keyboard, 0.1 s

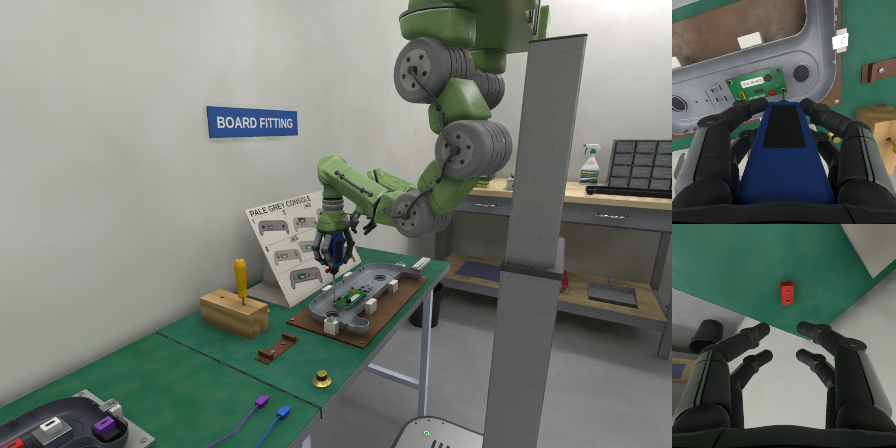R 101 418 1529, -23 91 35, -97 -20 -11, 29, tips 18 -23 147, 18 22 147, -18 22 147, -18 -22 147. L -10 360 983, 0 100 0, -73 0 -69, 34, tips 19 24 146, 18 -25 146, -18 -25 146, -18 26 145. Base. Camera 519, 0 25 97, 100 1 0

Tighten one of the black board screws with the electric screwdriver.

L> f2 x15 ring 0 0 1
